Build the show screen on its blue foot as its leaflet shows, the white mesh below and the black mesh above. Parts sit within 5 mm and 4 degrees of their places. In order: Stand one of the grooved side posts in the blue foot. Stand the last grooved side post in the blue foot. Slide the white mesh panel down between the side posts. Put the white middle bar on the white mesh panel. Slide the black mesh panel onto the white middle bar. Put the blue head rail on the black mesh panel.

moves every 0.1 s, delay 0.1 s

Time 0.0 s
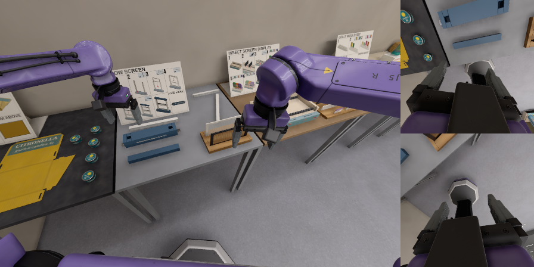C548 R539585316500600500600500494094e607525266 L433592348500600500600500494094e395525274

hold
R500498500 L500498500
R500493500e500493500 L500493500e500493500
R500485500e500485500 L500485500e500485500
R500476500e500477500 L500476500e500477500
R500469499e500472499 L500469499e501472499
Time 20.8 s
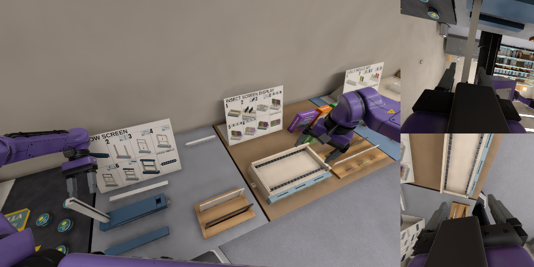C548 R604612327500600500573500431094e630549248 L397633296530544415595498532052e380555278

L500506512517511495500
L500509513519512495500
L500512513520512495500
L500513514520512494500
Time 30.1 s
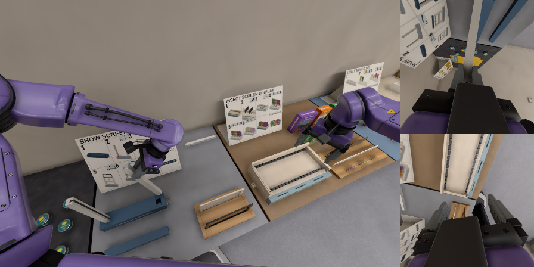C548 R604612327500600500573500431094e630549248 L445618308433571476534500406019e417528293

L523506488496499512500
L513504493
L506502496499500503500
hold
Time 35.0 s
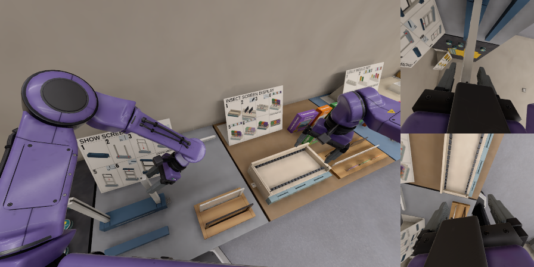C548 R604612327500600500573500431094e630549248 L452630305424558472535500406052e439537303

L521478508
L521467508e513482489
L517457506e508475484
L510450503e502470479
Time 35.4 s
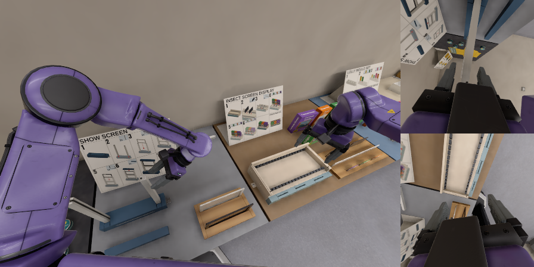C548 R604612327500600500573500431094e630549248 L458624307424558472535500406052e444533301

L504450501e499469477
L501459500
L500471500
L500484500
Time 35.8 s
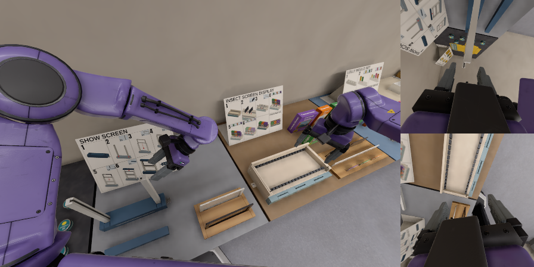C548 R604612327500600500573500431094e630549248 L461608308424559472535500406052e444524294

hold
hold
hold
L501500499
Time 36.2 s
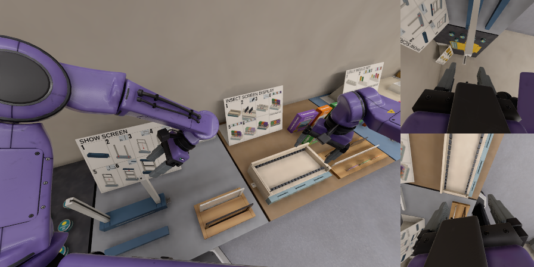C548 R604612327500600500573500431094e630549248 L461604308424558472535500406052e444521292

L504500498500500499484
L513502496501500496500
L524505494503500493500
L538511493505500490500e507506505
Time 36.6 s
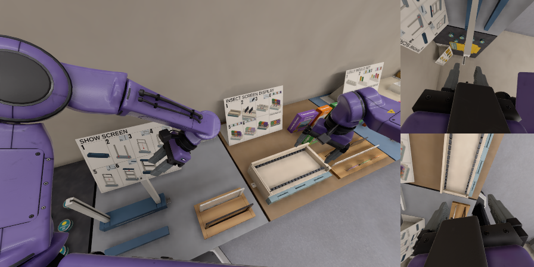C548 R604612327500600500573500431094e630549248 L464605307426561472535500406036e445521292

L550517492506500486500e511511508
L559521492507500484500e514515510
L564524492507500482500e516517511
L567525492508500481500e518518511
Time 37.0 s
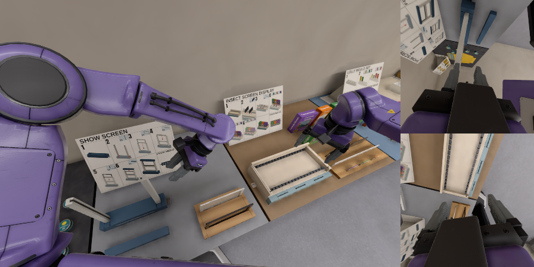C548 R604612327500600500573500431094e630549248 L479610305435572477535501406036e448524294

L568526492508500480500e520518510
L566529494508500480500e520520510
L564532497507500480500e520523510
L560539500507500480500e519527511
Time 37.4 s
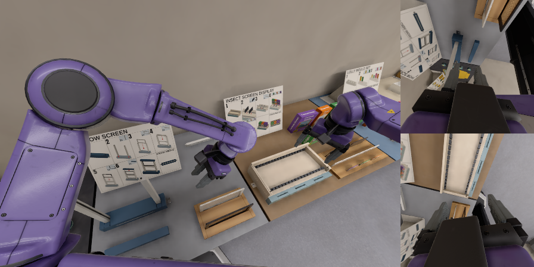C548 R604612327500600500573500431094e630549248 L503620303453587484535502406036e456532298

L555545503507500480500e517530512
L548551504507500480500e512532513
L540556504506501480500e507533513
L532558503506501480500e503533513
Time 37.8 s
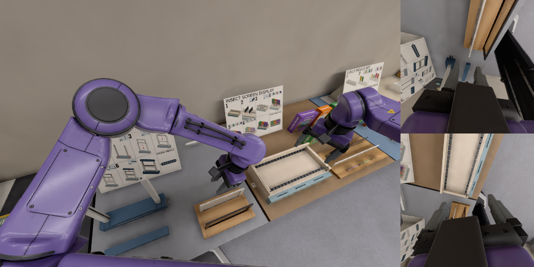C548 R604612327500600500573500431094e630549248 L519635304472596491535501407036e462542302

L524557503506501481500e499531512
L516547502505501484500
L511535501504500488500
L506520501
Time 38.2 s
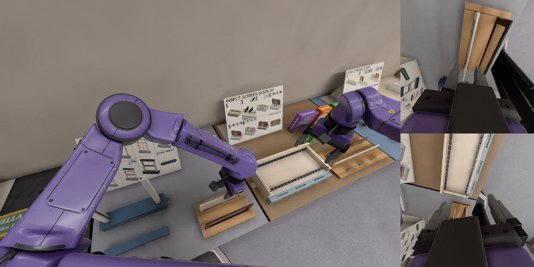C548 R604612327500600500573500431094e630549248 L526650304488599496535500406036e462549304

hold
hold
hold
hold
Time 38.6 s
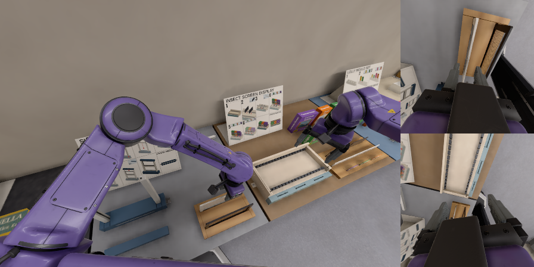C548 R604612327500600500573500431094e630549248 L527654304492600497535500406036e462551305

L500506500
L500512499
L500519499
L500524499
L501525499e505517502
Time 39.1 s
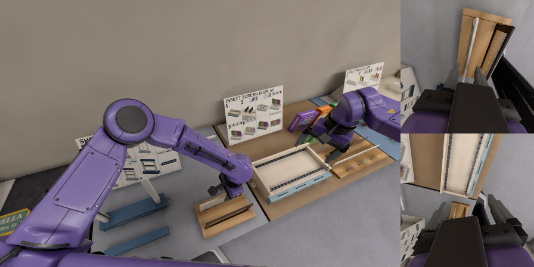C548 R604612327500600500573500431094e630549248 L527658304492600497535500406036e463554305

L500522500
L500517500
L500511500
L500506500
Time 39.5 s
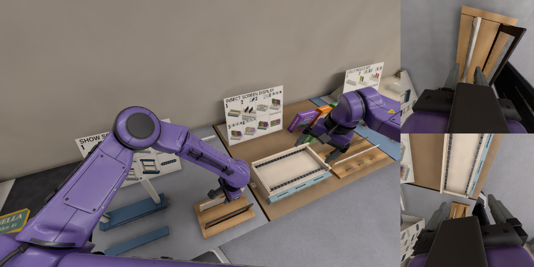C548 R604612327500600500573500431094e630549248 L527664304492600497535500406036e465558306

hold
hold
hold
L500500499500500500464
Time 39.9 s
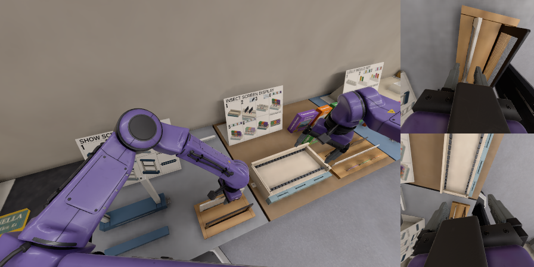C548 R604612327500600500573500431094e630549248 L527666304492600497535500406036e465559306

hold
hold
hold
L499499500
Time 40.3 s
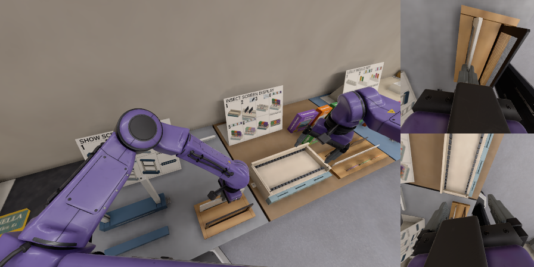C548 R604612327500600500573500431094e630549248 L527666304492600497535500406004e465559306

L499496500
L500489500
L500477500
L500464500e490478499
L500451500e486470497
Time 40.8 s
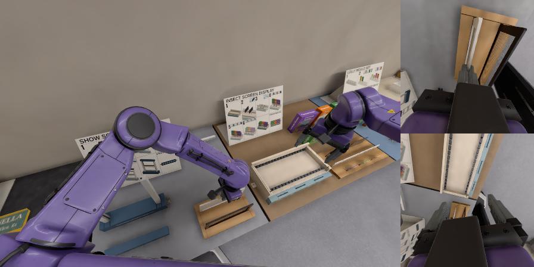C548 R604612327500600500573500431094e630549248 L527662304492600497535500406004e464555305

L500441500e485466495
L500436500e483464493
L500433500e483464491
L500432500e483466490
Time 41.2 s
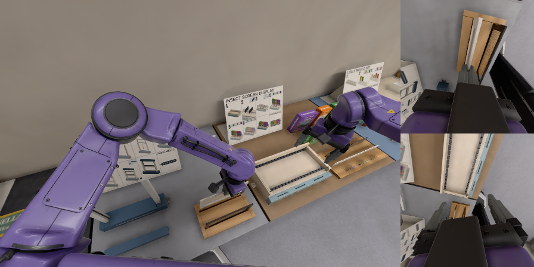C548 R604612327500600500573500431094e630549248 L527646304493600498535500406004e460547304

L500432499e484467488
L500432499e485469487
L500432500e486470486
L500432500e488472485
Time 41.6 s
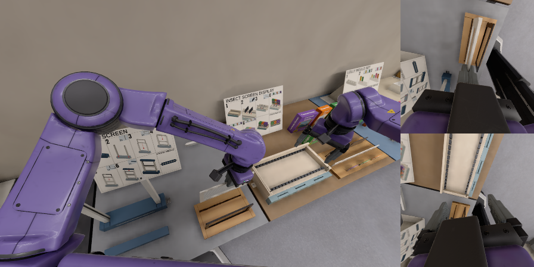C548 R604612327500600500573500431094e630549248 L527621304493600497535500406004e453533300

L500432500e489473484
L500434500e492475483
L500437500e493477483
L499449500e496483486
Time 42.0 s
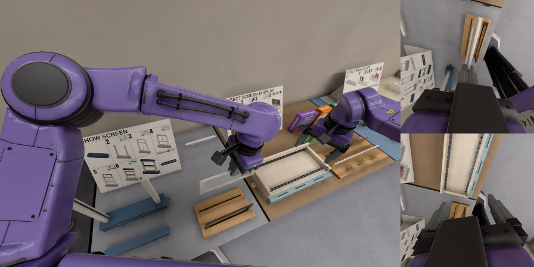C548 R604612327500600500573500431094e630549248 L527602304493600497535500406004e450527296

L500463499
L500479500
hold
hold
